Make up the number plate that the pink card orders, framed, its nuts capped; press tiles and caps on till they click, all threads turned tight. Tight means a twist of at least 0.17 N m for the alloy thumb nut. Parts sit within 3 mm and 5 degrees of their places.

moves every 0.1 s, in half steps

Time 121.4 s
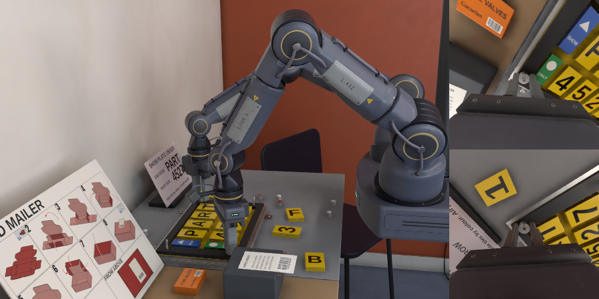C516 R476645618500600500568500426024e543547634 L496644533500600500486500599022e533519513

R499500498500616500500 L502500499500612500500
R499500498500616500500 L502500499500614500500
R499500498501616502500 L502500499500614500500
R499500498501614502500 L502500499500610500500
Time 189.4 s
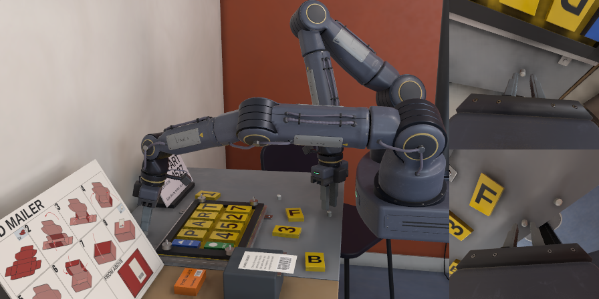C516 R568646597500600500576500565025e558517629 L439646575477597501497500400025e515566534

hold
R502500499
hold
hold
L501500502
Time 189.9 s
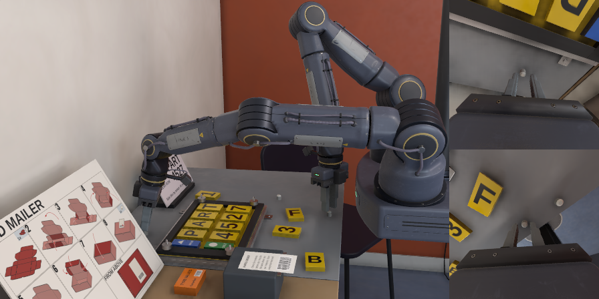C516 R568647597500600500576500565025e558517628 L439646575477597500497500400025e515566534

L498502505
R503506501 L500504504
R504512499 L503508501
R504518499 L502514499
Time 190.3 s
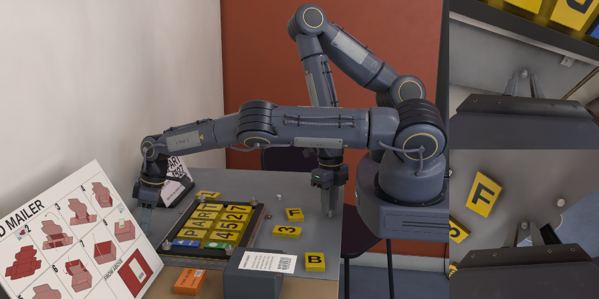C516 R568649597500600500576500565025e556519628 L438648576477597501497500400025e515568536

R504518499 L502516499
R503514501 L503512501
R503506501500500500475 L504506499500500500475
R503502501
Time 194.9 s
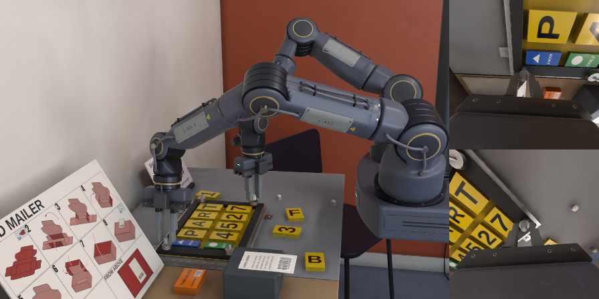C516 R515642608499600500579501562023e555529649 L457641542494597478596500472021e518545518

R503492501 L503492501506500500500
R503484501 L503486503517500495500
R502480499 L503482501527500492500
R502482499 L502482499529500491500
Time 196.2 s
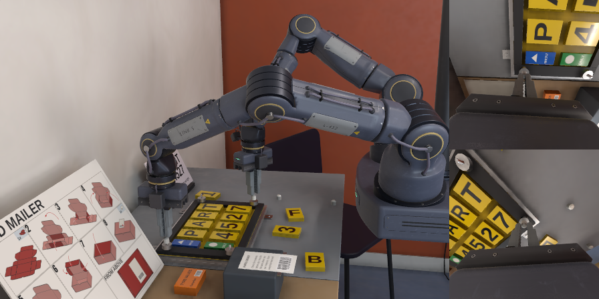C516 R515637608500600500579501562005e557527650 L457637543500600500596500472000e520545507

hold
R503500501 L503500501
R503504501 L503504501
R503508501 L503508501
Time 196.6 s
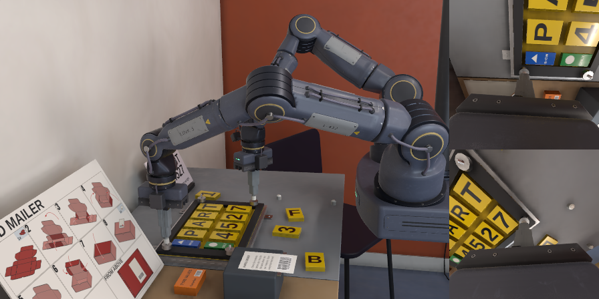C516 R515638608499600500579501562000e557527650 L457638543500600500596500472000e519546508

R502512499 L502510499
R502512499 L502512499
R502520499 L502518499
R501526502 L502524499
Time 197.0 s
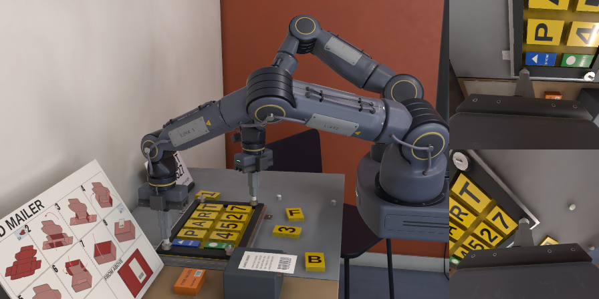C516 R515639608499600500579501562000e556527649 L457638543500600500596500472000e519546508

R500530500 L502530499
R500534500 L502534499
hold
hold
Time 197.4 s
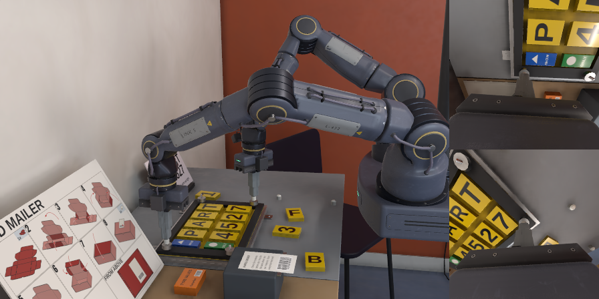C516 R515639608498600500579501562000e556528649 L457639543499600500596501472000e519547508

R502522499 L502520499
R503508501 L504506500499502498525
R510484509499502498500 L519480510499508498500
R523456521500506500500 L539456523500516500500
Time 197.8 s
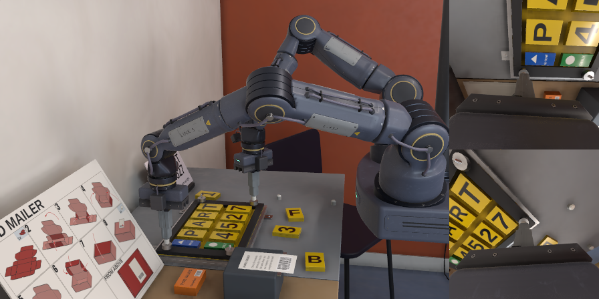C516 R515638609500600500579500561000e557527650 L458638544501600500595499470000e520545508

R551442542500512500500 L570446541501530502500
R574448563500516500500 L595458555500540500500e524444490
R583464575500518500500 L603474565500546500500
R583472579500520500500 L604482567500546500500
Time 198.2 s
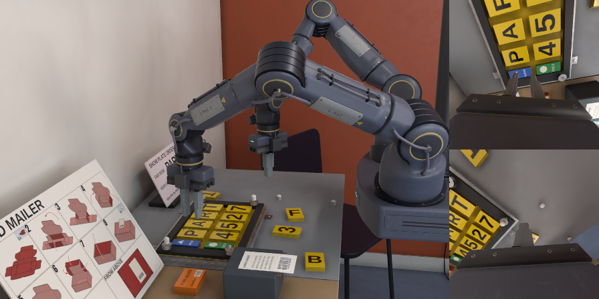C516 R529627621499600500585500552000e572514658 L476629555500600500584500445025e525533506

R585476580500518500500 L606488568500548500500
R584480577500518500500 L605492566500548500500
R586482578499518498500 L608494567501548497500
R585484578499516498500 L605496564499546498500
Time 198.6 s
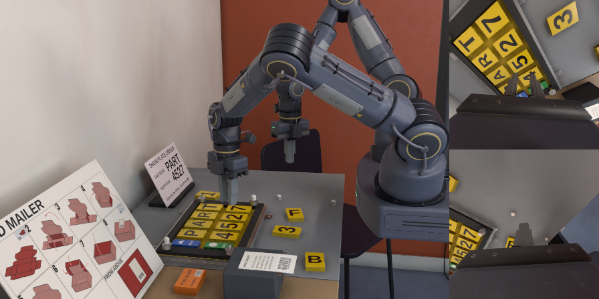C516 R544623636499600500591501541000e592505664 L496627567499600500562500422025e529525511

R585484580500514500500 L605500566500548500500
R586484578502514499500 L605502566500548500500e497498542
R586486576502514499500 L605504564502546499500
R586488578500512500500 L605506564502548499500
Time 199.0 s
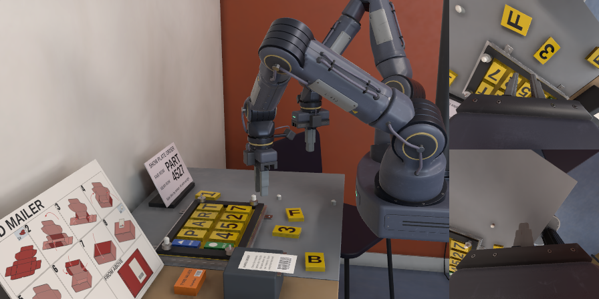C516 R565620656499600500595500530000e612498662 L522628584500600500527500404025e529524520

R585488578500510500500 L603508565500546500500
R584488577501508497500 L603510565499546498500
R578488573502506499500 L604514562499546498500
R571490565500506500500 L602516563500546500500
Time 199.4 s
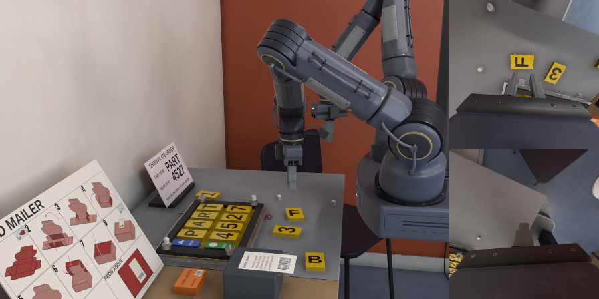C516 R583617672499600500597501523000e625494655 L544630598500600499492499400025e529525536

R562492553 L605522564502548499500
R549494543 L602528563502546499500
R533494528 L594534558502542499500e519540591
R519496516502500499500 L584540551500538500500e521544586
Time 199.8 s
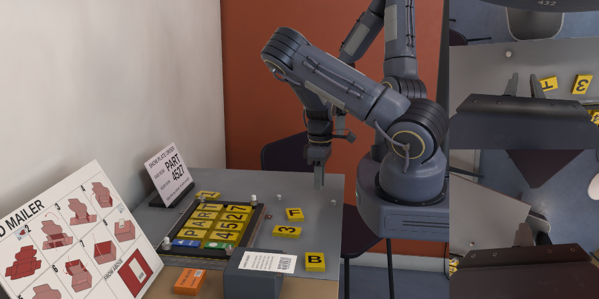C516 R593616682499600499598501522000e627493653 L565636612500600500458500409025e533531557

R509498505 L561544536500528500500
L544544524502520499500
R501498497 L521536511
L507524502
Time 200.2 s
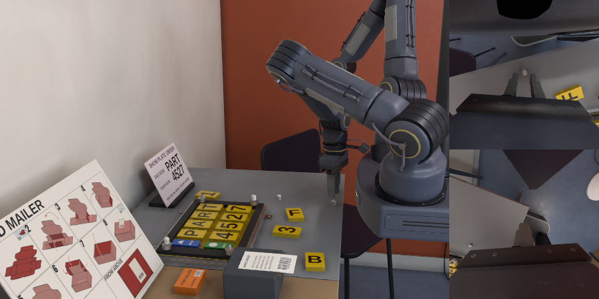C516 R594616683500600500598500521000e627493652 L575645618500600500445500417025e537539569

L502512499500500500500
hold
hold
hold
hold
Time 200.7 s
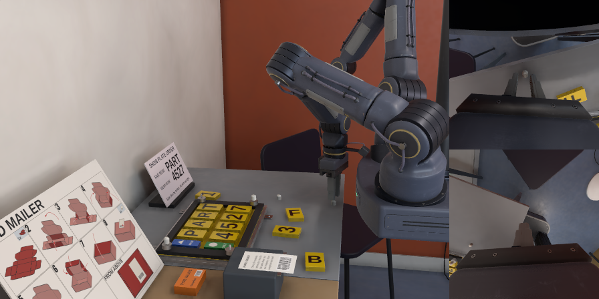C516 R594616683500600500598500521000e627493652 L575647618500600500445500417025e537540570

hold
R500498496 L499500496
hold
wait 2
L502504495
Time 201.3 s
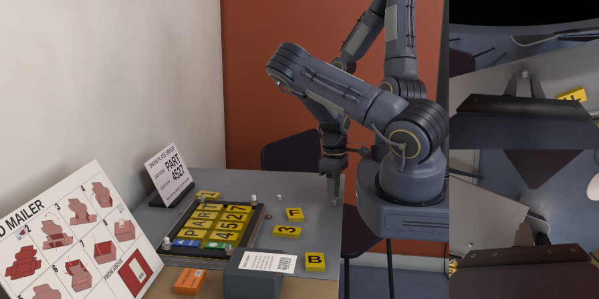C516 R594616683500600500598500521000e628493652 L575647618500600500445500417025e537540570

L502510493
L502516495
L501518497
L502514499
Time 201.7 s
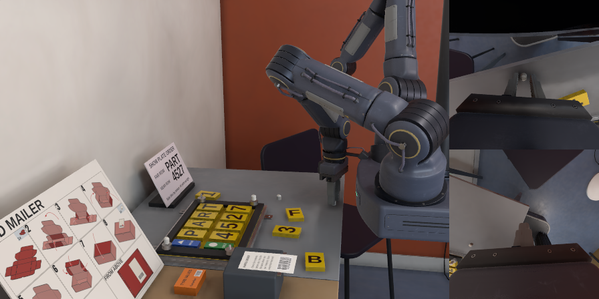C516 R594616683500600500598500521000e628493652 L575651617500600499445500417025e537542571

L501508497503502501475
hold
L501498497500500500500
hold
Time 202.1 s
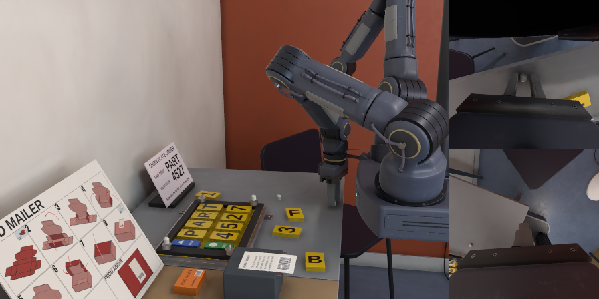C516 R594616683500600500598500521000e627493652 L575651617500600500444500417022e537542571

hold
hold
R500500496500500500525 L502498499
R492502490 L499488498
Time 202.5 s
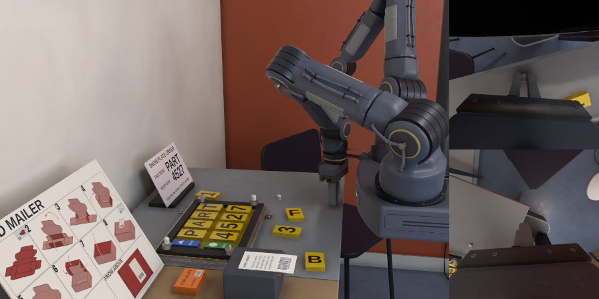C516 R594616683500600500598500521000e627493652 L575651617500600500444500417013e537542571

R482506481 L498474494500498500500
R465512465500498500500 L484454481500496500500
R445518448500494500500 L468442463500492500500
R428524432500490500500 L449440441500486500500
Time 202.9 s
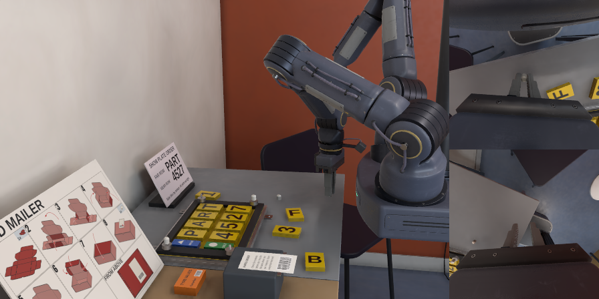C516 R584620674500600500597500524025e625495656 L570641612500600500448500415013e535535564

R419530425500488500500 L431448424500482500500e470456396
R414532422500486500500 L424460416500482500500e471464387
R413534420501482502500 L421468413500480500500e481468387
R413534420501478502500 L420476411498480501500e490472388
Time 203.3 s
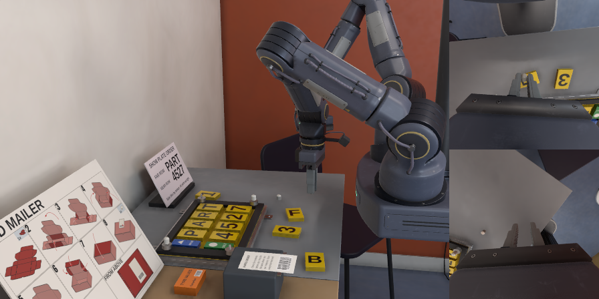C516 R565627658500600500593500537025e609501666 L553632594500600501461501408013e529526540

R415534422498478501500 L420480411498480501500
R416536423498476501500 L420484411500480500500
R419538425501474502500 L420488411500478500500
R422542427501474502500 L418492407498478501500
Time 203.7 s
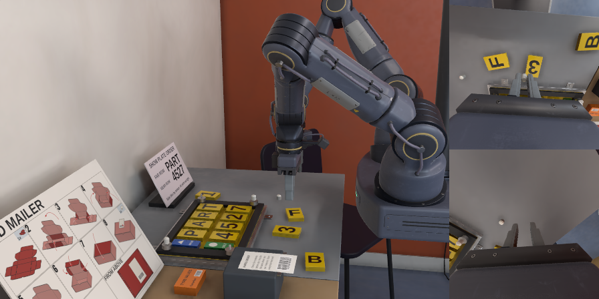C516 R547636641500600500584500554025e586511666 L535629575500600500476501403013e531522516

R430542437501476502500 L419496409498480501500
R446542450500480500500e427552490 L420498411500480500500
R463540465498486501500e445546492 L419500414500478500500
R480532482499492503500e465532492 L418504412499478503500
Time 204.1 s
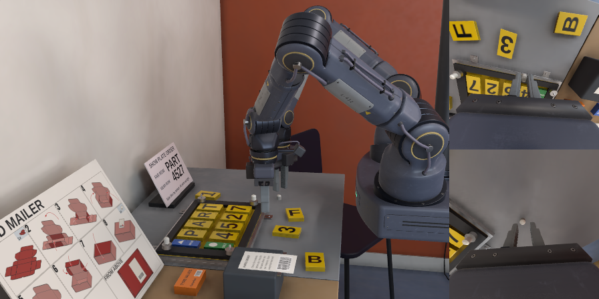C516 R536645632500600500577500564025e569521663 L517629555500600500492500400013e535521499

R493522492 L417508410499480503500
L427512417500482500500
R502502499500500500500 L431518424500482500500
L444524440498486501500e493530471
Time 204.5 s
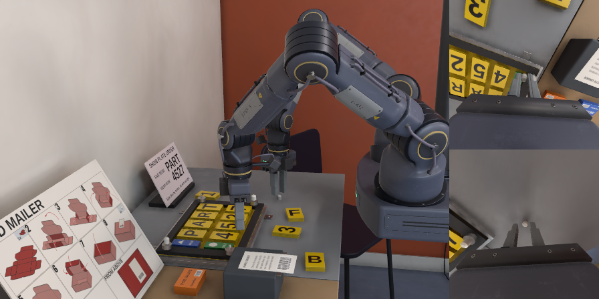C516 R535647631500600500576500565025e567524662 L501633538500600500506500400013e537524489

L458526454498488501500
L478524476
L492520490501498502500
hold
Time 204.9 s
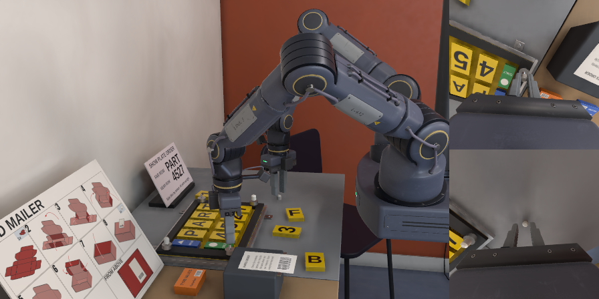C516 R535647631500600500576500565025e567524662 L496638533500600500510500400013e535529486

L503502501
hold
hold
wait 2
R501500504 L503498503
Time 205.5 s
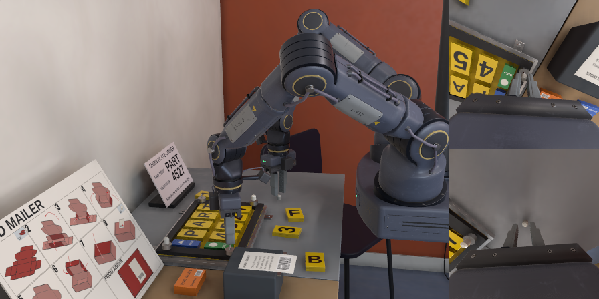C516 R535647631500600500576500565025e567524662 L496638533500600500510500400013e535529486

hold
hold
R502498499
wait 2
R504504500
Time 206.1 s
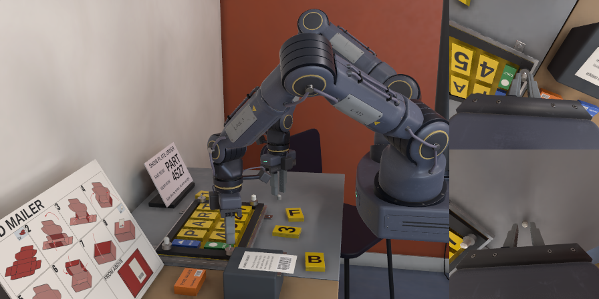C516 R535647631500600500576500565025e567524663 L496638533500600500510500400013e535529486

R505510502
R504516500
R502518499
R502514499
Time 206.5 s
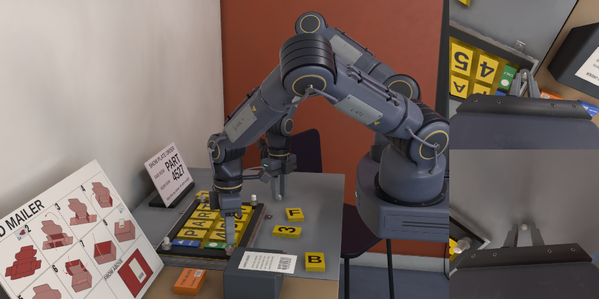C516 R536651631500600500576500565025e565526662 L496638533500600500510500400013e535529486

R501506502500500500475
R501502502
hold
hold
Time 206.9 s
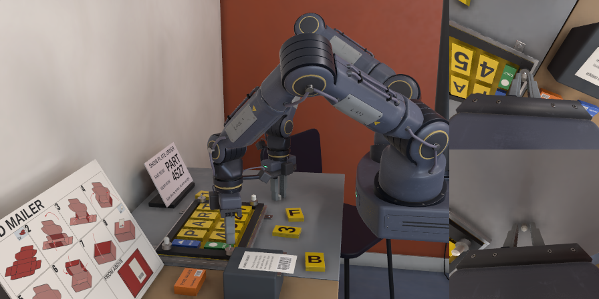C516 R535651632500600500576500565018e564526662 L496638533500600500510500400013e535529486

hold
hold
R502496499
R502488499
R497474499
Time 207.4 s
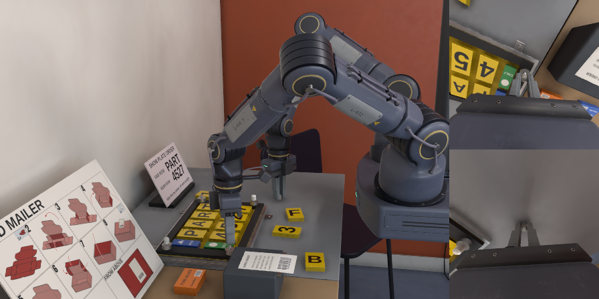C516 R535650631500600500576500565013e565526662 L496638533500600500510500400013e535529486

R481454495500496500500
R460442490500492500500
R430444485500490500500
R406450479500486500500
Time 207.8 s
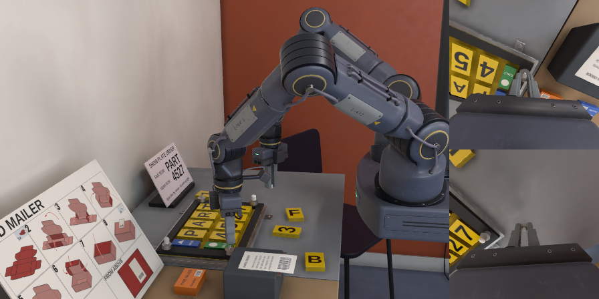C516 R526639630500600500573500568013e568523663 L497638533500600500510500400013e535529486

R395464475500484500500
R388474473501482502500
R385484474501482502500
R385492474498482501500
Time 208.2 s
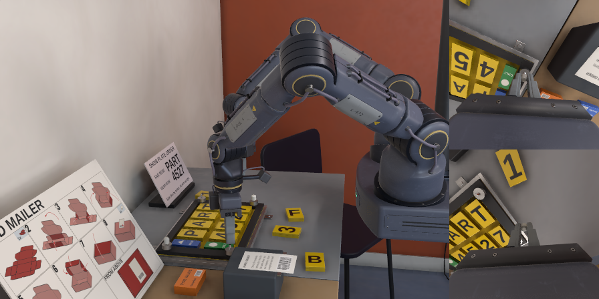C516 R502633624500600500563499577013e558531657 L496638533500600500510500400013e535529486

R394500475499484503500
R403506478501484502500
R421510484501488502500
R442516489501492502500
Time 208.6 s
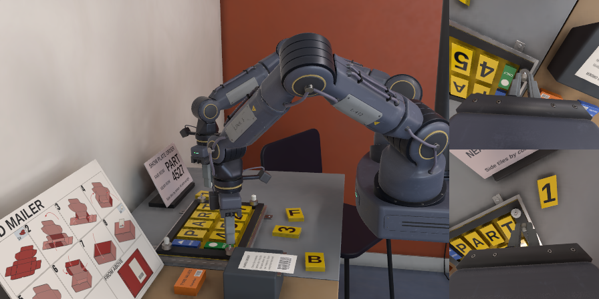C516 R481635619501600500554500584013e547545648 L496638533500600500510500400013e535529486

R465518494501494502500
R487518499
hold
R500502500
